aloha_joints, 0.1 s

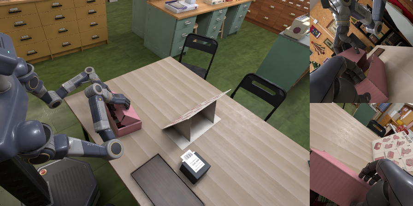R joints 7 61 -64 102 16 -106 65, 498 9 153, 13 -1 -99, 99 -5 13, 55, tips 15 12 124, 21 81 126, 4 82 125, -12 79 122, -27 80 109. L joints 48 30 -34 77 96 -100 -88, 460 167 77, 17 -64 -75, 2 76 -65, 30, tips 15 -24 124, 21 -69 125, 4 -69 125, -12 -70 122, -28 -72 109. Torso joints 466. Base. Camera 197 -702 992, 43 55 -71, 85 -52 11
[0.843, 0.522, -0.585, 1.347, 1.681, -1.746, -1.532, 0.31, 0.015, -0.024, 0.124, 0.021, -0.069, 0.125, 0.004, -0.069, 0.125, -0.012, -0.070, 0.122, -0.028, -0.072, 0.109, 0.119, 1.056, -1.110, 1.778, 0.281, -1.847, 1.132, 0.57, 0.015, 0.012, 0.124, 0.021, 0.081, 0.126, 0.004, 0.082, 0.125, -0.012, 0.079, 0.122, -0.027, 0.080, 0.109, 0.466, 0.000, 0.000, 0.000]

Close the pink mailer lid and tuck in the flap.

[0.841, 0.522, -0.591, 1.343, 1.666, -1.744, -1.532, 0.28, 0.015, -0.025, 0.124, 0.021, -0.067, 0.125, 0.004, -0.065, 0.124, -0.012, -0.069, 0.122, -0.028, -0.072, 0.109, 0.174, 0.984, -1.284, 1.877, 0.080, -1.792, 1.232, 0.40, 0.015, 0.018, 0.124, 0.021, 0.077, 0.125, 0.004, 0.079, 0.125, -0.012, 0.076, 0.122, -0.027, 0.078, 0.109, 0.466, 0.000, 0.000, 0.000]
